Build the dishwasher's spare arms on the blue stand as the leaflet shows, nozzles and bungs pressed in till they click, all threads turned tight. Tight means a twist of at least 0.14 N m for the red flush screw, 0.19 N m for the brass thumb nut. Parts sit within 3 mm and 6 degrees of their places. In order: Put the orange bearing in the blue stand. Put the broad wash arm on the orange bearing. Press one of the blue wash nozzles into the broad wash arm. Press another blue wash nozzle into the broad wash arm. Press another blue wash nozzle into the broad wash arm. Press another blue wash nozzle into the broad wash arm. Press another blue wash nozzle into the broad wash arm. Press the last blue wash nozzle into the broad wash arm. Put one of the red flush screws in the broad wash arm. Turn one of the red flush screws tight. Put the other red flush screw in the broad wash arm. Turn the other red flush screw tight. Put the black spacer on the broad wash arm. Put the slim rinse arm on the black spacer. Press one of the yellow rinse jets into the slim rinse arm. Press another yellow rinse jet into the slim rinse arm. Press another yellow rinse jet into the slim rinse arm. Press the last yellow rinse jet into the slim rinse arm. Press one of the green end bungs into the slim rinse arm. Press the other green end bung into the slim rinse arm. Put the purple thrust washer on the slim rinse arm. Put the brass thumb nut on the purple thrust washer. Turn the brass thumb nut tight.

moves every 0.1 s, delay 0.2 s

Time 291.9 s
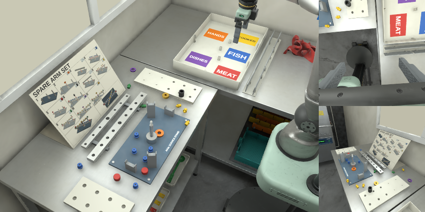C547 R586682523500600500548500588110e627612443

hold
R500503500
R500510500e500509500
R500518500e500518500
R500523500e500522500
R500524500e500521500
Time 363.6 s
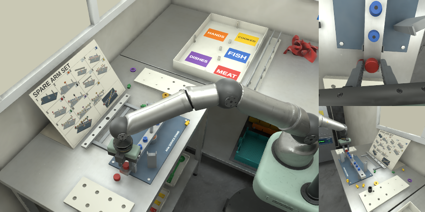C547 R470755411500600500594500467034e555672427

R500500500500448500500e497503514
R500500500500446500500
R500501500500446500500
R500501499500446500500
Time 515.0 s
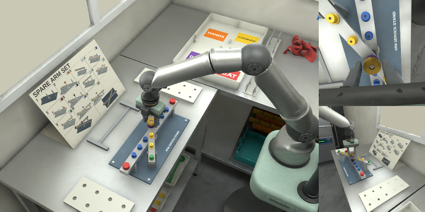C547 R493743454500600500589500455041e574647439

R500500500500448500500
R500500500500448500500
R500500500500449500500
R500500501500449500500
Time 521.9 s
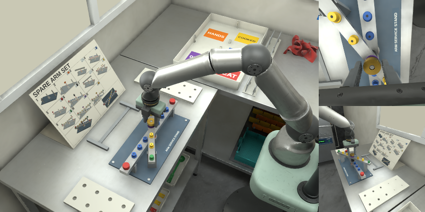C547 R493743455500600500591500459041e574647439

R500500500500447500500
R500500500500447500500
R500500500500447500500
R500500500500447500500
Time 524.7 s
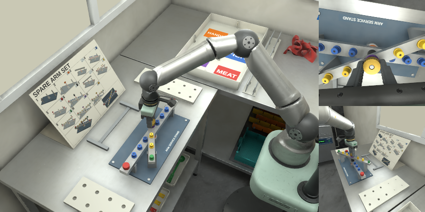C547 R493743455500600500474500403033e577660478

R500500500500504500491
R500500500500523500500
R500501499500543500500
R500501499500552500500
R500501499500553500500
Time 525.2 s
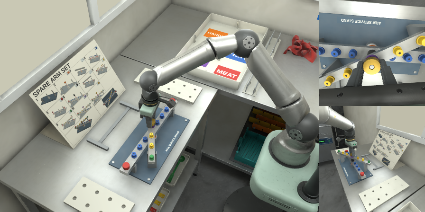C547 R493743455500600500460500408032e577659476

R500501499500553500500
R500501499500553500500e500493487
R499501499500553500500
R499501499500554500500
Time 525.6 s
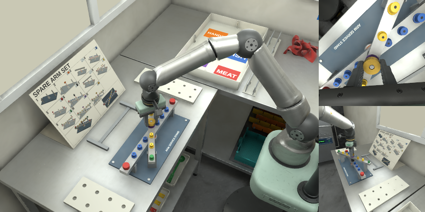C547 R493743455500600500406500465032e577654469

R499501499500554501500
R499501499500553501500
R499501499500553500500
R499501499500553500500
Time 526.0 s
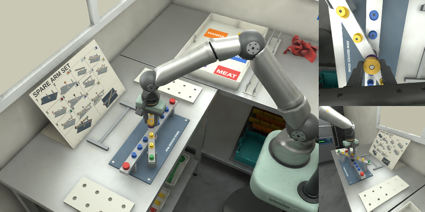C547 R494743455500600500411500545032e577651463

R499501499500553500500
R499501499500554500500
R498501499500554500500
R498501500500553500500e498498489
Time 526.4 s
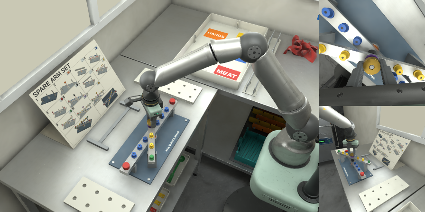C547 R494743455500600500471500596032e577649456

R498501500500553500500
R499501500501554500500
R499501500501554500500
R499501500500553500500
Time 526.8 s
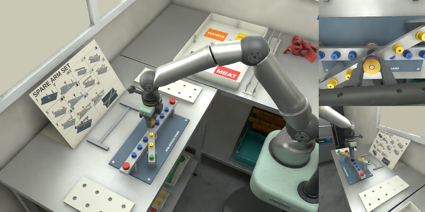C547 R494743454500600499550500586032e576648451

R499501500500553500500
R499501500500553500500
R499501500500553500500
R499501500500554500500
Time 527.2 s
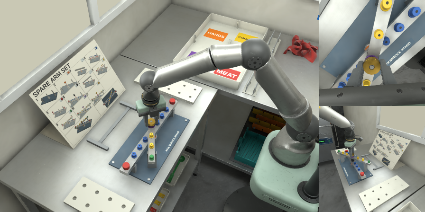C547 R493743454500600500597500522032e575647444

R499501500500554500500
R499501500500550500500
R500500500500531500500
hold
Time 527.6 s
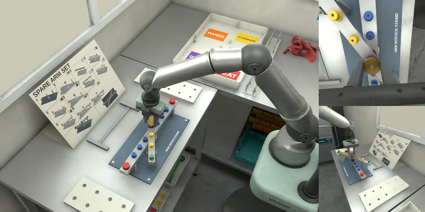C547 R493743454500600500583500444032e574647438

hold
hold
R500500500500500500510
R500500500500500500509
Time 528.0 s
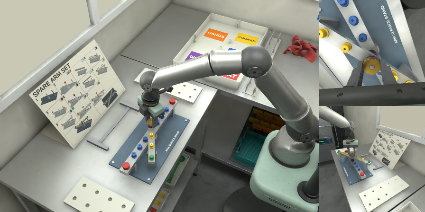C547 R493743454500600500565500424032e574647436

hold
hold
R500501500500488500500
R500501500500466500500e502500512
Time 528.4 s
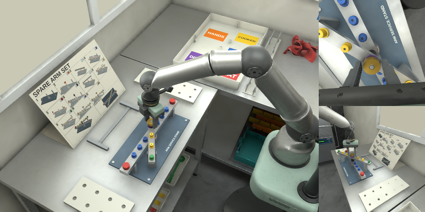C547 R493743454500600500564500424041e574647436

R500500501500451500500
R500499501500447500500
R500500499500447500500
R500500500500447500500
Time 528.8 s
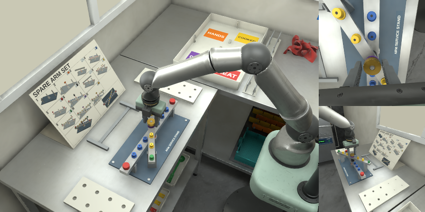C547 R493743455500600500595500468041e575647440

R500500500500446500500
R500500500500446500500
R500500500500447500500
R500500500500447500500
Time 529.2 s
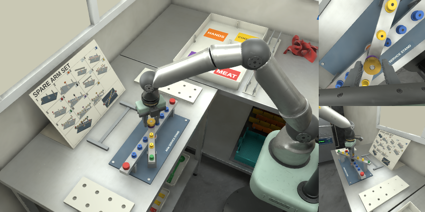C547 R493743454500600500588500548041e575647446

R500500500500447500500
R500500500500447500500
R500501500500447500500e501504517
R500501500500447500500
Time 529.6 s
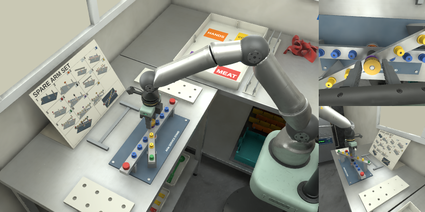C547 R493743454500600500526500597041e576648451

R500500501500446500500
R500500500500446500500
R500500500500447500500
R500500500500447500500
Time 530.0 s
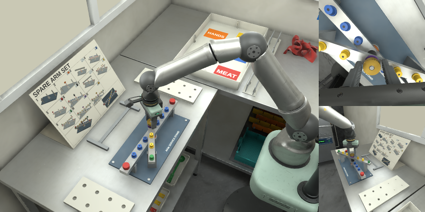C547 R493743455500600500447500585041e577650458

R500500500500447500500
R500500500500447500500
R500500500500447500500
R500500500500447500500e501509518
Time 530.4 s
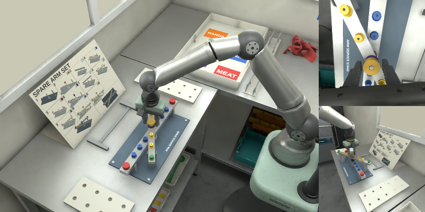C547 R493743455500600500402500519041e577652464

R500500500500447500500
R500500500500446500500
R500500499500446500500
R500501500500447500500
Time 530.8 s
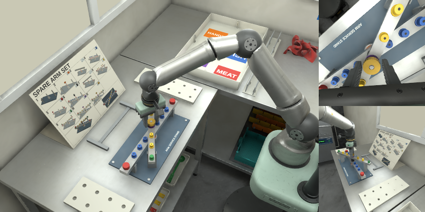C547 R493743454500600500419501442041e577656472

R500500501500459500500
R500500500499481500500
hold
R500500500500500500500
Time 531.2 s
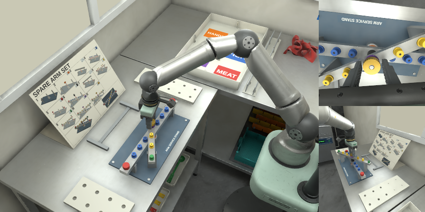C547 R493743455500600500473500404041e577660477

R500500500500500500486
hold
hold
hold
R500501500500512500500
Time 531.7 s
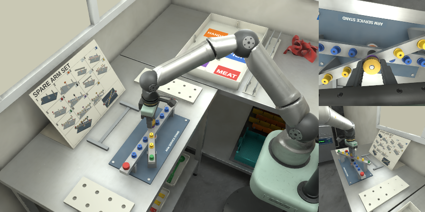C547 R493743455500600500474500403033e577660478

R500501500500534500492
R500501500500549500500e500492488
R500501499500553500500
R500501499500553500500
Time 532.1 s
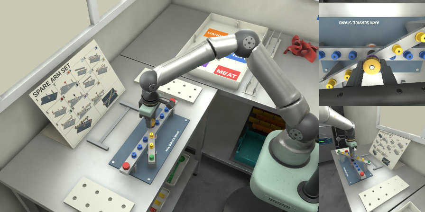C547 R493743455500600500452500412033e577658476

R500501499500553500500
R499501499500553500500
R499501499500554500500
R499501499500554500500
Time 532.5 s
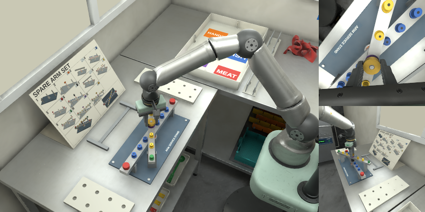C547 R493743455500600500403500475033e577654469

R499501499500553500500
R499501499500553500500
R499501499500553500500
R499501499500553500500e498497488
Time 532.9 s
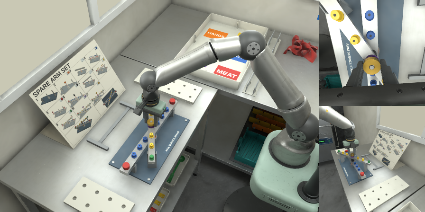C547 R494743455500600500416500554033e577651462

R499501499500553500500
R499501499500554500500
R499501500500554500500
R499501500500553500500
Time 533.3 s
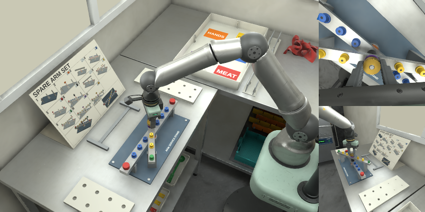C547 R494743455500600500491500600033e576649454

R499501500500553500500
R499501500500553500500
R499501500500553500500
R499501500500554500500
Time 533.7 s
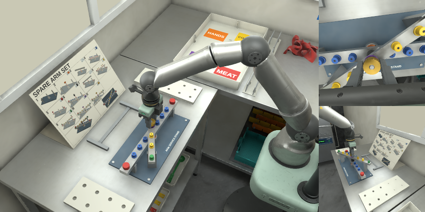C547 R494743454500600500559500581033e576648449

R499501500500554500500
R499501500500553500500
R499501500500553500500
R499501500500554500500e498500490
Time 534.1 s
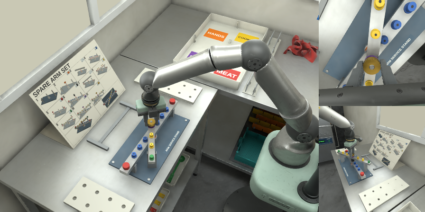C547 R493743454500600500599500512033e575647443

R499501500500554500500
R499501500500541500500
R500501500500519500500
hold
